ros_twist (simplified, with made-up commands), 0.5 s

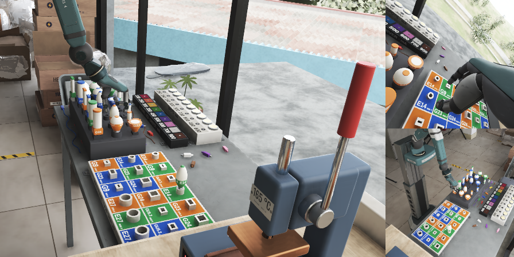R 538 -76 234, 1 0 -100, 98 -19 1, 28, tips 15 17 124, 15 77 125, 6 43 74. Base. Camera 188 -1330 787, 42 80 -42, 90 -43 10

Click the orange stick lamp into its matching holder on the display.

twist: {linear: {x: -0.082, y: 0.162, z: 0.001}, angular: {x: -0.01, y: 0.01, z: 0.35}}
gripper: {position: 0.028}
thumb: {thumb_x: 0.000, thumb_y: 0.000, thumb_z: 0.000}
index: {index_x: 0.000, index_y: 0.000, index_z: 0.000}
middle: {middle_x: 0.000, middle_y: 0.000, middle_z: 0.000}
cmd_vel: {linear: {x: 0.000, y: 0.000}, angular: {z: 0.000}}
